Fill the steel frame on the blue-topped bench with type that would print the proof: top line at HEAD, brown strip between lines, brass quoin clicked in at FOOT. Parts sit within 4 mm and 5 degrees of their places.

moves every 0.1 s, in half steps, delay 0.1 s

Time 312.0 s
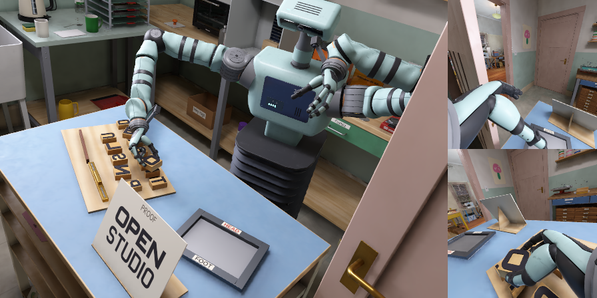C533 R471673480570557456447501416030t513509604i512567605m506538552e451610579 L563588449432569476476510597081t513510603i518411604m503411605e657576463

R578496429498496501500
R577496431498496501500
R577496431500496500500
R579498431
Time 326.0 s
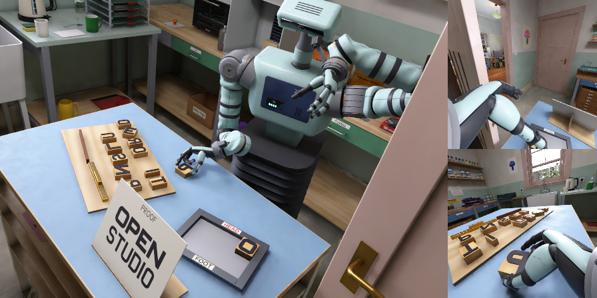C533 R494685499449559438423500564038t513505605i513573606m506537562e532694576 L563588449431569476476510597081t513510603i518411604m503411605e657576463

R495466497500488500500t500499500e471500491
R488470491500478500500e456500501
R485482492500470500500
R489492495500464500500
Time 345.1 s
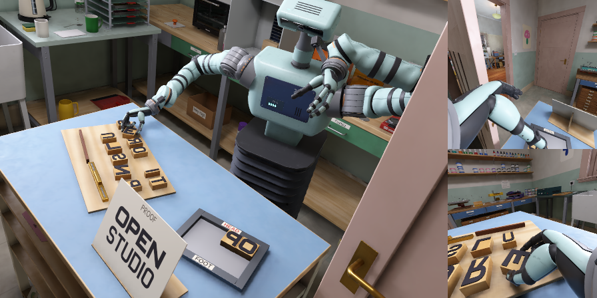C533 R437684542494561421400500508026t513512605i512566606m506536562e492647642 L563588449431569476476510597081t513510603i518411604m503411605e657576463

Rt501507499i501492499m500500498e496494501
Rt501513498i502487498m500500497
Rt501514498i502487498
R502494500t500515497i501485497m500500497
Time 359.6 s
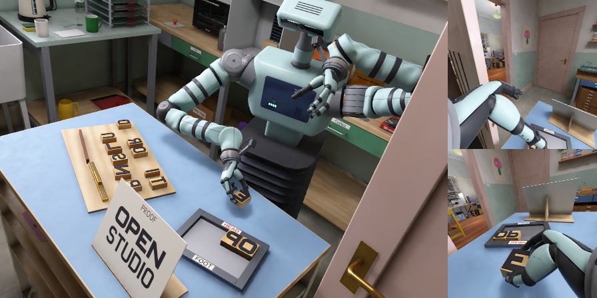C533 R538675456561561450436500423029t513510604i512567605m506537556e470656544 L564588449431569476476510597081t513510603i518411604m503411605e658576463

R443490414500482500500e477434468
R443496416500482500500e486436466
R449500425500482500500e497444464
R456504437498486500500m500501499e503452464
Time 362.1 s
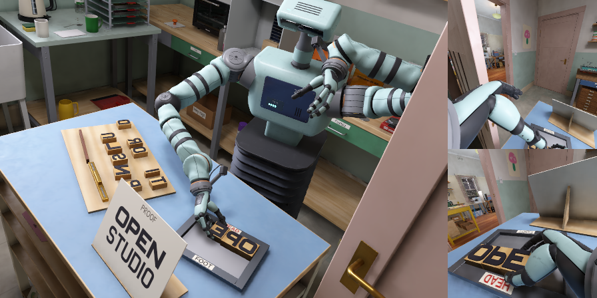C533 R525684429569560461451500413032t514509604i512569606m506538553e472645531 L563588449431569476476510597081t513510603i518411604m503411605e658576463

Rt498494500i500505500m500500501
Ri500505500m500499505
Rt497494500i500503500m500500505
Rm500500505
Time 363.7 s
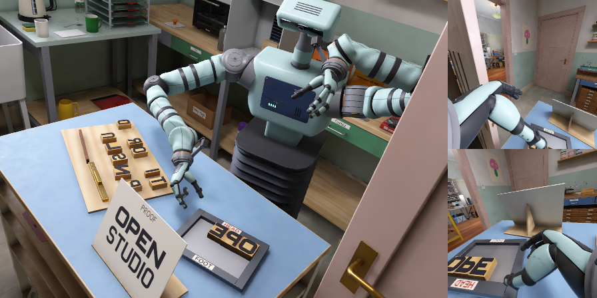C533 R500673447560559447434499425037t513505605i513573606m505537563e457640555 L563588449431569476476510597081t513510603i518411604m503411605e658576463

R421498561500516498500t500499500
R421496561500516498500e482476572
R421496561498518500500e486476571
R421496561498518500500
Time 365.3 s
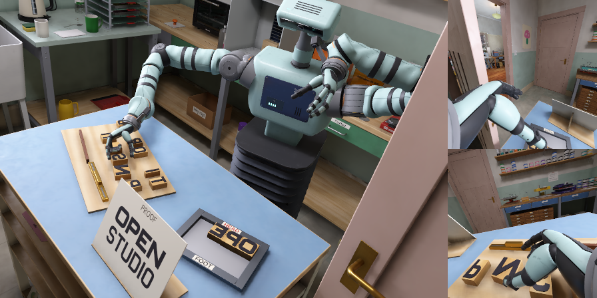C533 R441677489533556424408500460039t513504605i513575606m506537563e455628601 L563588449431569476476510597081t513510603i518411604m503411605e658576463

hold
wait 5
R504496501
hold
hold
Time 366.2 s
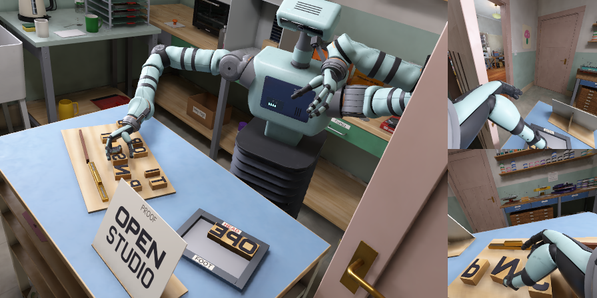C533 R441677489533556424408500461039t513504605i513575606m506537563e455628601 L563588449431569476476510597081t513510603i518411604m503411605e658576463

hold
R509504488
R515510473
R516516467500502500500
R518520469t500501500i500499500
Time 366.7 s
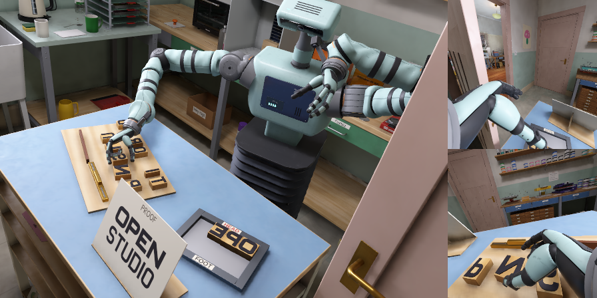C533 R443680484532556424408500461039t513504605i513575606m506537563e455633597 L563588449432569476476510597081t513510603i518411604m503411605e658576463

R513522483t500504500i500497500
R505520495
R504510501i500496500
Rt500503500i500496500
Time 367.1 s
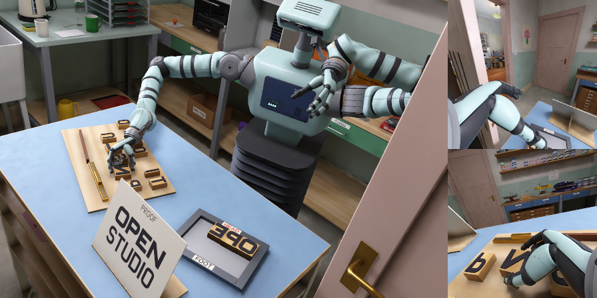C533 R445684482532556424408500461034t513507605i513572606m506537563e455638595 L563588449431569476476510597081t513510603i518411604m503411605e658576463

R502498500t500503500i500496500
Rt500503500i500496500
Rt500499500i500499500
Rt500505500i500495500m500500499
R502494500t500510499i501490499m500500497
R502480500t500514498i501487498
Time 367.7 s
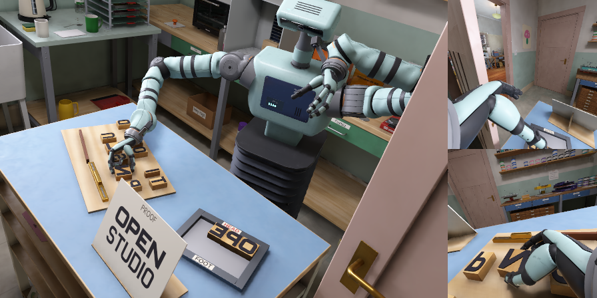C533 R445684482532556424408500461031t513509605i513568606m506537562e455638595 L563588449431569476476510597081t513510603i518411604m503411605e658576463

R504462501500498502500m500500497
R514448493500494502500t501515498i501485498m500500497
R529442483500486500500
R549456467500474500500m500500497
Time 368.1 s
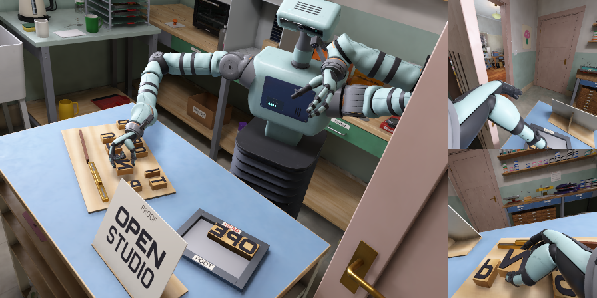C533 R448675480536556426410500456029t513510604i513567605m506537558e453631593 L563588449431569476476510597081t513510603i518411604m503411605e658576463

R565478454500466500500
R570490450500464500500
R573496448500464500500m500500498
R579498448500462500500
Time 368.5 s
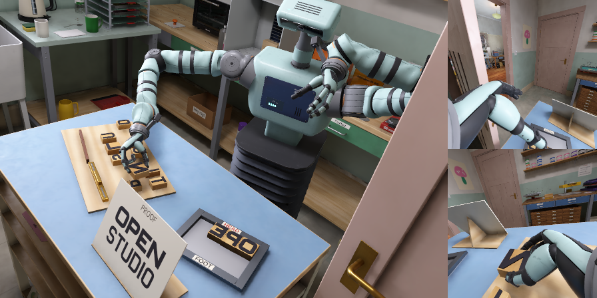C533 R461672470552556436422500437029t513510604i513567605m506537556e452628586 L563588449432569476476510597081t513510603i518411604m503411605e658576463

R582498444500464500500
R587498441500466500500m500500498
R589498442500470500500
R589498442500478500500
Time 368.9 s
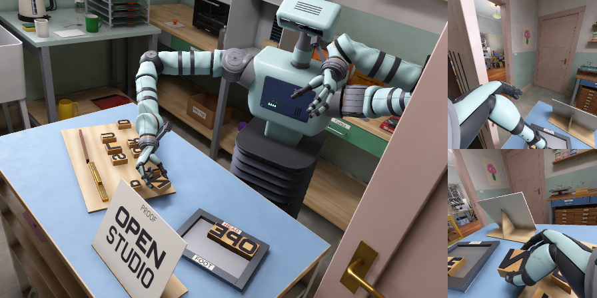C533 R482673456568556453443500418029t513510604i513567605m506537554e452623564 L563588449432569476476510597081t513510603i518411604m503411605e658576463

R589498442502484500500e521500417
R588498444502490500500e524512421
R588500446500494502500e530534431
R578504451e531540440
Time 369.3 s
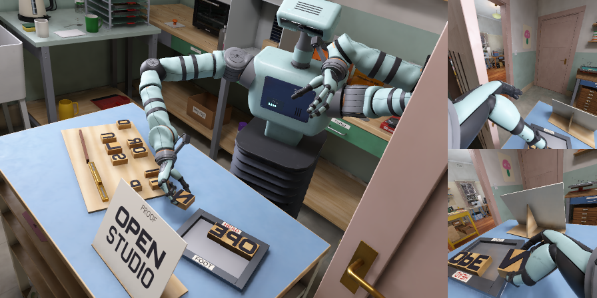C533 R501674443572557460451500413029t513510604i513567605m506537553e457627547 L563588449432569476476510597081t513510603i518411604m503411605e658576463

R565508461
R543514476
R519514488500500500500
R509510498
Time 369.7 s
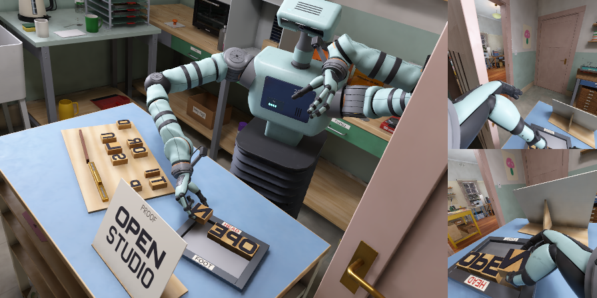C533 R511677436572557460452500412029t513510604i513567605m506537553e462633540 L563588449431569476476510597081t513510603i518411604m503411605e658576463

R504504499498500500500
R502500500
hold
hold
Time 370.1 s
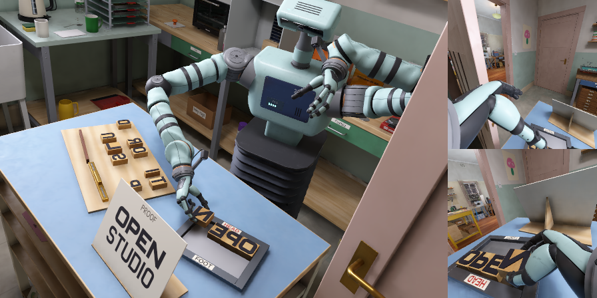C533 R512678436572556460452500412029t513510604i513567605m506537553e462635539 L563588449431569476476510597081t513510603i518411604m503411605e658576463

hold
hold
R499498504
hold
hold
R501496502
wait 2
R509504498500502500500
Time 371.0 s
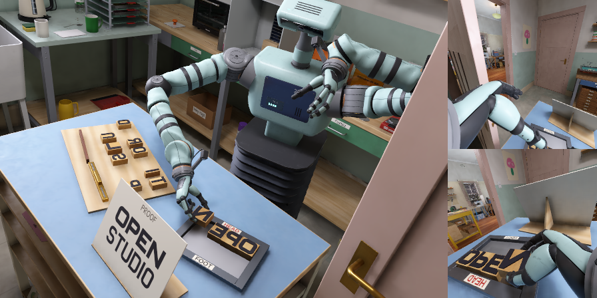C533 R512678436572556460452500412029t513510604i513567605m506537553e462635540 L563588449431569476476510597081t513510603i518411604m503411605e658576463

R514510495500504500500
R514510495500504500500
R511510497
R508510500
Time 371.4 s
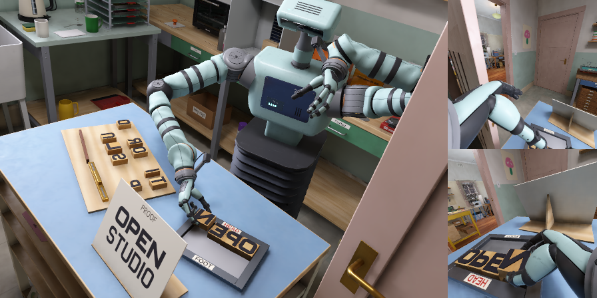C533 R514680435571556459450500414029t513510604i513567605m506537553e464639539 L563588449431569476476510597081t513510603i518411604m503411605e658576463

R504508501
R502510500
R502512500t501511499i501489499m500501500
R501508502t500504500i500496500m500501500
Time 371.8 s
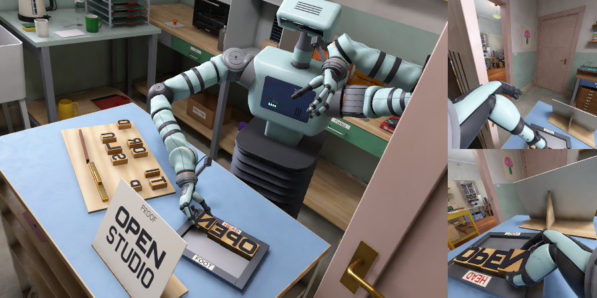C533 R514683435571556458450500414029t513510604i512567605m506537553e465642539 L563588449431569476476510597081t513510603i518411604m503411605e658576463

R501502502t500499500i500501500m500499500
Rt499498500i500501500m500499500
Ri500501500
R503498503t498497500i500502500
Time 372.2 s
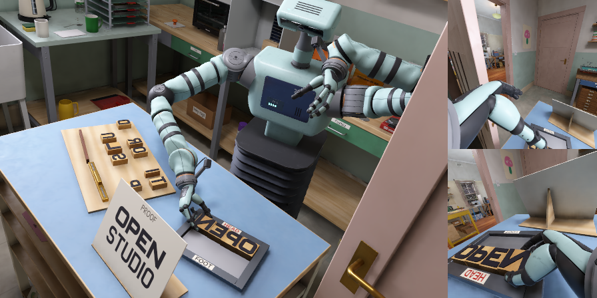C533 R514684435571556458450500414032t514509604i512570605m506537553e465642539 L563588449431569476476510597081t513510603i518411604m503411605e658576463

Rt498495500i500504500m500500501
Rt498494500i501505500m500500505
Ri501503500m500499506
Rt497496500i500501500m500499506
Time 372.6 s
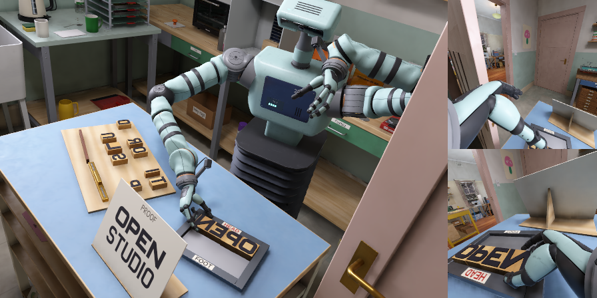C533 R515684435571556458450500414037t514505605i512574606m506536556e465642539 L563588449431569476476510597081t513510603i518411604m503411605e658576463

Rm500500505
R501496502i500499500
R501482502t496498499
R497466503
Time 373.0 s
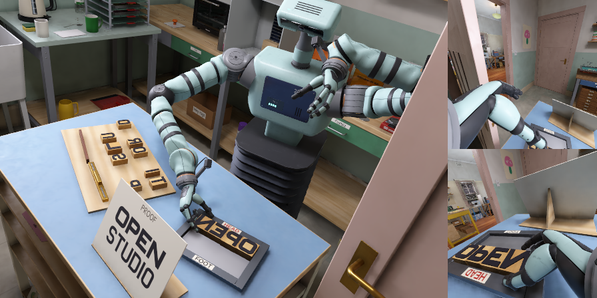C533 R515684435571556458450500414039t513503605i512574605m506536562e465642539 L563588449431569476476510597081t513510603i518411604m503411605e658576463

R482456516t500501500
R461454533t502503500i500498500
R440464549t502509501i500492500
R424478557t501512500i500489500
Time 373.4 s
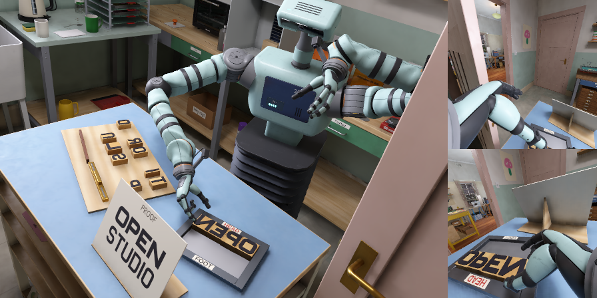C533 R508675440571557458449500414038t512504604i513573605m506536562e459633546 L563588449431569476476510597081t513510603i518411604m503411605e658576463

R417490562500502498500t500511500i500489500
R416496564t500509500i500489500
R418498564t500509500i500494500
R419496562500500500500t500499500
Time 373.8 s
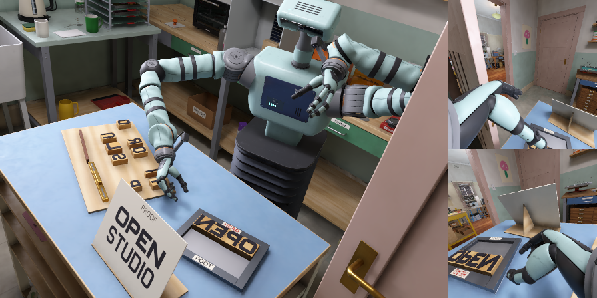C533 R490674453571556457448500414019t512516605i513559606m506536562e452623560 L563588449431569476476510597081t513510603i518411604m503411605e658576463

R419496562500504500500t501505499i501492498m500500499
R418496564500506500500t500503500i500498500m500500501
R420496565500506500500t500504499i500497499m499500500e496464549
R420496563500508500500t500507499i500494499m500500499
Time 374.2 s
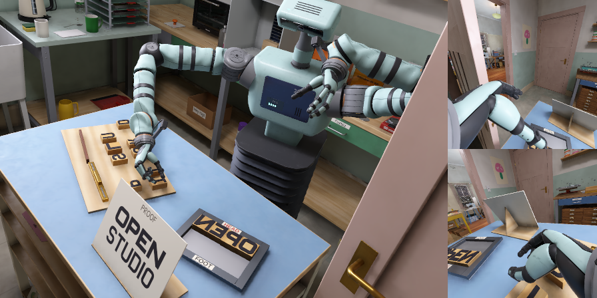C533 R471673467569556454445500416012t513521604i513554605m506536562e450613571 L563588449431569476476510597081t513510603i518411604m503411605e658576463

R420498563500510500500t499500500i500501500m500501500
R420498563500512500500t500504499i500497499
R420496563500514500500t500499501i500505501m500500501
R420496563500514500500
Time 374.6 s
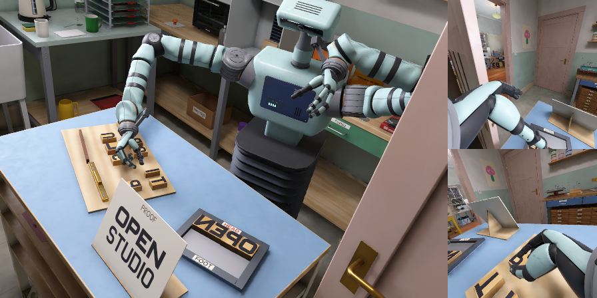C533 R453673480565556449438500421008t513524604i513552604m506537562e451608582 L563588449431569476476510597081t513510603i518411604m503411605e658576463

R420496565500518500500
R422496563500520500500
R422496563500520500500
R422496563500520500500
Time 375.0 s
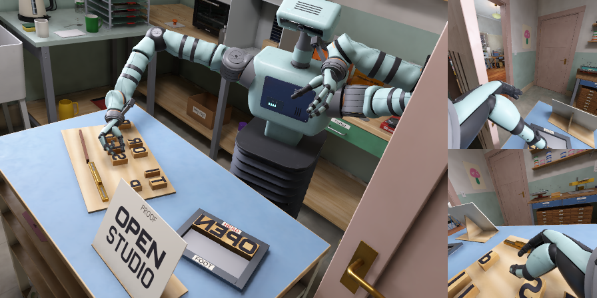C533 R434673494558555440428500430011t513523605i513556605m506536562e452606590 L563588449431569476476510597081t513510603i518411604m503411605e658576463

R422496563500522500500
R420496563500522500500
R420496563500520500500
R425498560500520500500
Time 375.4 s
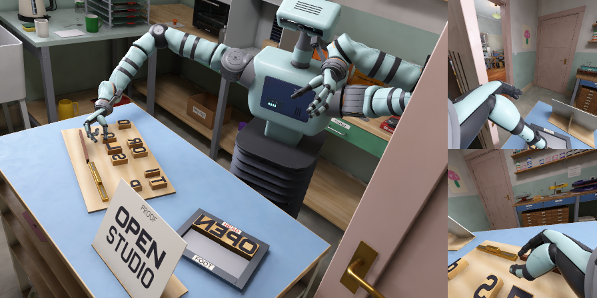C533 R416673508548555432418500443011t513523605i513556605m506536562e453606594 L563588449431569476476510597081t513510603i518411604m503411605e658576463

R433504553500520502500
R445510546500516502500
R466514529500510500500
R484514513500506500500
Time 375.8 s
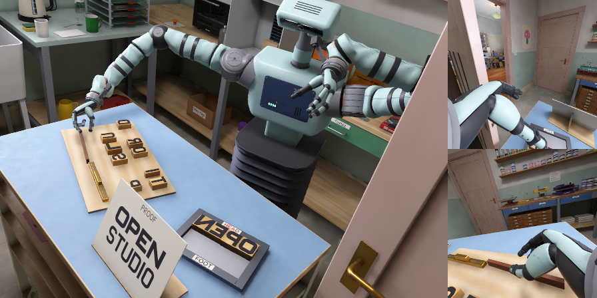C533 R401675519539555426412500453011t513523605i513556605m506536562e453608594 L563588449431569476476510597081t513510603i518411604m503411605e658576463

R495510505
R500504502
hold
hold
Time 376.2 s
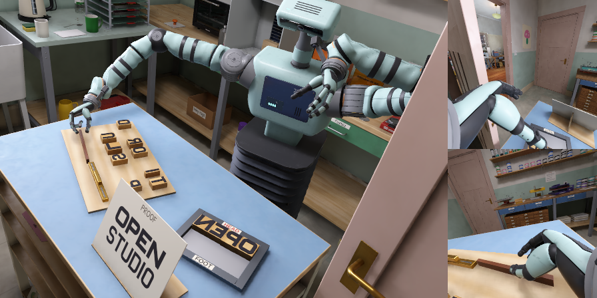C533 R399677520538555425411500455011t513523605i513556605m506536562e453610593 L563588449431569476476510597081t513510603i518411604m503411605e658576463

hold
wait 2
R504496499
hold
hold
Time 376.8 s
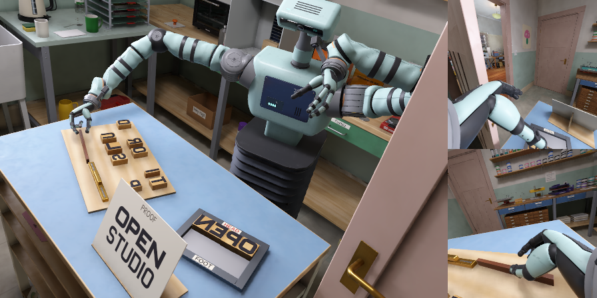C533 R400678520538555425411500455011t513523605i513556605m506536562e453610593 L563588449431569476476510597081t513510603i518411604m503411605e658576463

hold
R511502488
R517510473500502500500
R518514467
R520518470t500504500i499498500
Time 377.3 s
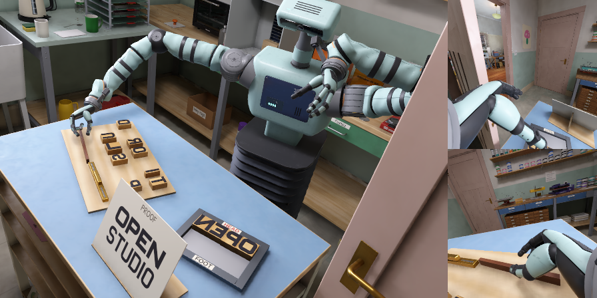C533 R402679516537555425410500456011t513523605i513556605m506536562e452611592 L563588449431569476476510597081t513510603i518411604m503411605e658576463

R515522481t500506500i500496500
R506520493t500506500i500495500e496518484
R504510499t500505500i500495500e497508487
Rt500505500i500495500
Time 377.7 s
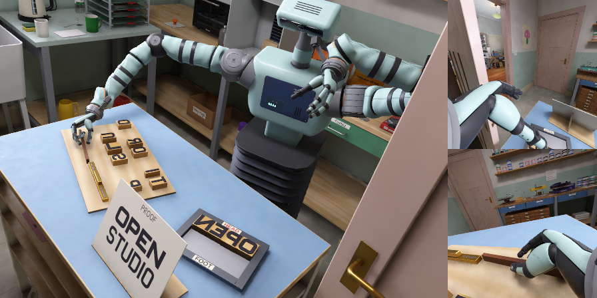C533 R404685512537555425410500456003t513528605i513552605m506536562e451614589 L563588449432569476476510597081t513510603i518411604m503411605e658576463

R504498501t500505500i501495500
Rt500505500
Rt500503499i501496499
Rt500508497i501491497m500500499
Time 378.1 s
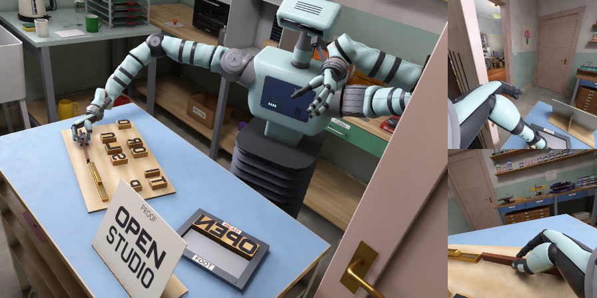C533 R404685512537555425410500456000t513531605i514549606m506536562e451614589 L563588449431569476476510597081t513510603i518411604m503411605e658576463

Rt501513494i502486494m500500497
Rt501514494i502486494
R502494500t502515495i503486495m500500497
R502482500m500500497
R504464499t501510497i501490497
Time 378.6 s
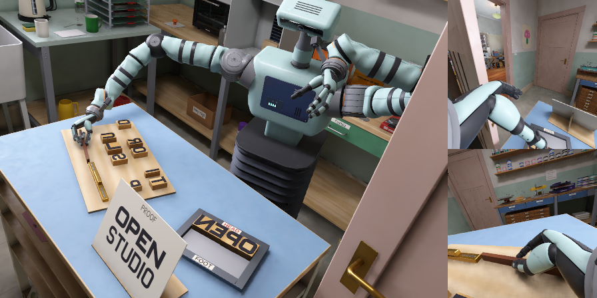C533 R404684512537555425410500456000t513532604i514548606m506537559e452613589 L563588449432569476476510597081t513510603i518411604m503411605e658576463

R515448491500498502500t501506498i500493498m500500497
R530442481500496500500
R549454459498492500500t502507498i501492497
R568474441498488500500t502509497i501490496m500501498
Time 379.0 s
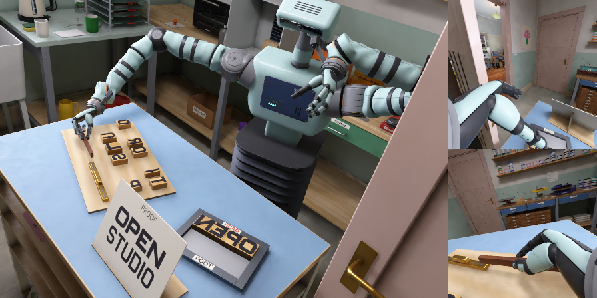C533 R408674508538555426411500454000t513532605i514549606m506537555e453607592 L563588449431569476476510597081t513510603i518411604m503411605e658576463

R576490434500486500500t502511496i501489496
R579496433500486500500t502512496i502489496
R579498433500486500500t502511496i502490496m500500499
R578498435500486500500t501509497i501491497
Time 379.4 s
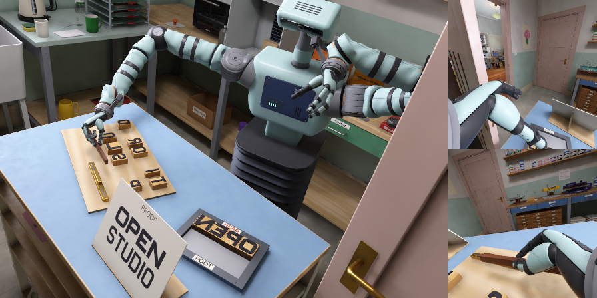C533 R424673493546555430416500446000t513532605i514548606m506538554e452608589 L563588449432569476476510597081t513510603i518411604m503411605e658576463

R578498435500488500500t501507498i500493498
R579498433500488500500
R580498433498486500500m500500501
R580498433498486500500
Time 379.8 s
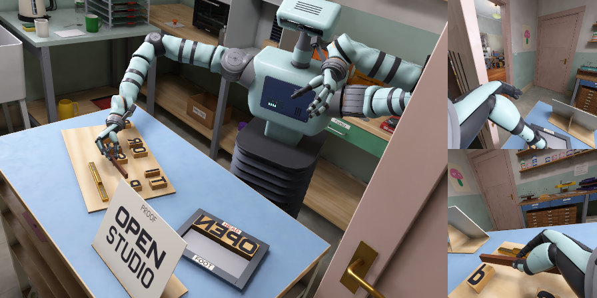C533 R441673478552555435422500437000t513532605i513549606m506537553e451615583 L563588449431569476476510597081t513510603i518411604m503411605e658576463

R580498433500486500500t502508497i502491497e502580474
R576498436500488500500i501492497e505586470
R567498445500490500500e508564461
R558496450498492501500t501507498i501493498
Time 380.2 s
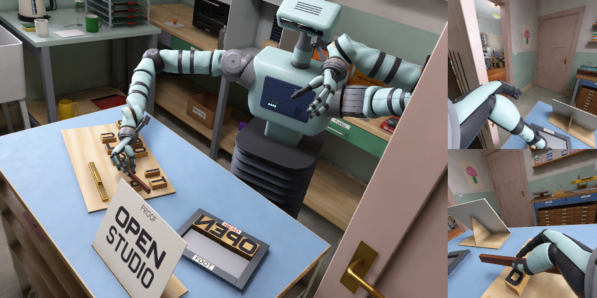C533 R456674466558555440428501431000t513532605i514548606m506537554e451627578 L563588449432569476476510597081t513510603i518411604m503411605e658576463

R544494464498494501500
R531496477500496500500
R517496490
R506498500
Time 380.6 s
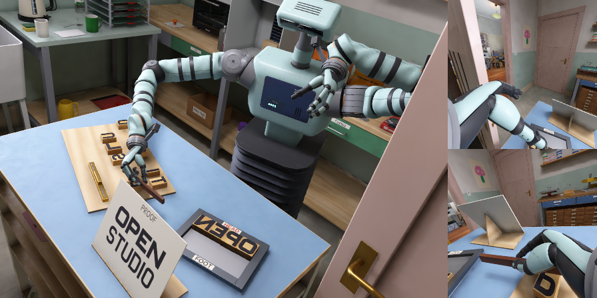C533 R466674457561555443432500427000t513532605i513548606m506538554e453634571 L563588449431569476476510597081t513510603i518411604m503411605e658576463

hold
hold
B500501500
B499510500
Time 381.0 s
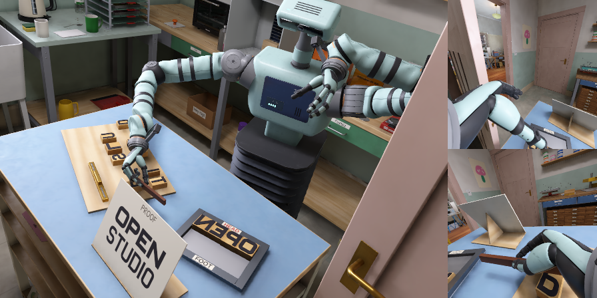C533 R467674457561555443432500427000t513532605i513548606m506538554e453635571 L563588449431569476476510597081t513510603i518411604m503411605e658576463

B498523500
B497533500
B497532500
B498521500
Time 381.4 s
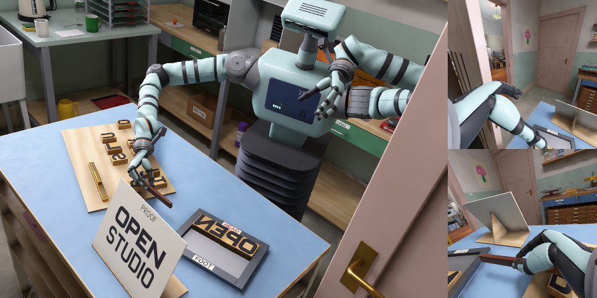C533 R476674453561555443432500427000t513532605i513548606m506538554e464635566 L573588445432569476476510597081t513510603i518411604m503411605e670576459

hold
hold
hold
hold
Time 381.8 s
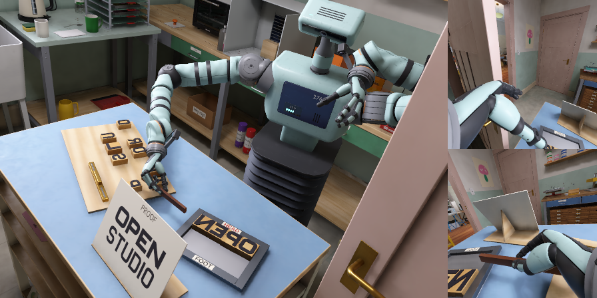C533 R479674452561555443432500427000t513532605i513548606m506538554e466635566 L576588444432569476476510597081t513510603i518411604m503411605e670576458

R513492497500498502500
hold
hold
hold
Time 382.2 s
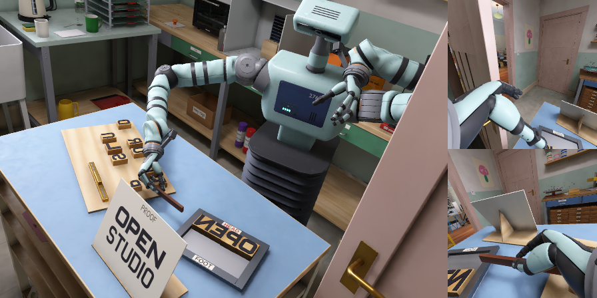C533 R481674451561555443432500426000t513532605i513548606m506538554e466634566 L577588443431569476476510597081t513510603i518411604m503411605e671576458

hold
hold
R514498493500498500500
R530498481500496500500
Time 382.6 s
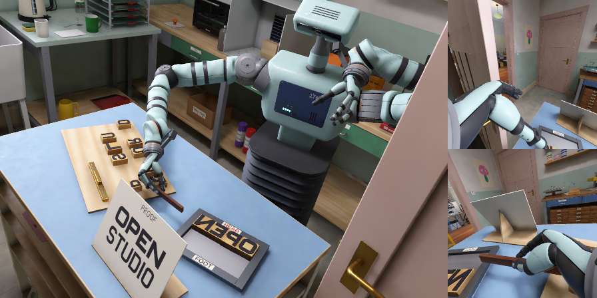C533 R480674451562555443432500426000t513532605i513548606m506538554e466635565 L576588444432569476476510597081t513510603i518411604m503411605e671576458

R542498465500494500500
R552500455500492500500
R563504448500490500500
R570504441500488500500t501508498i501491497
